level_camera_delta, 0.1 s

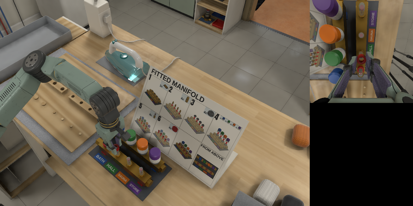R -158 869 535, 0 100 0, -64 0 -76, 24. Base. Camera 981, -1 76 65, 100 1 0

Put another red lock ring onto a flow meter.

R501514500500500500476
